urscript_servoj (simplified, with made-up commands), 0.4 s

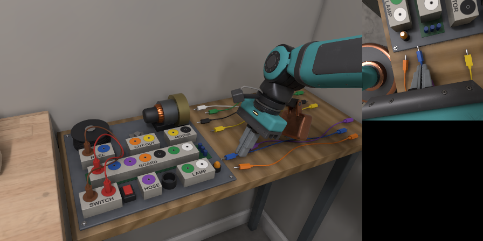R joints -8 -5 122 22 67 74, 539 142 10, -9 33 -94, 97 25 0, 2. Camera 52 408 461, 80 -18 -57, -18 -98 5
servoj([-0.1343, -0.0933, 2.1345, 0.3809, 1.1681, 1.2923])
rq_move(251)

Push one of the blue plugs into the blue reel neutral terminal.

servoj([-0.1330, -0.0937, 2.1352, 0.3811, 1.1676, 1.2996])
rq_move(228)
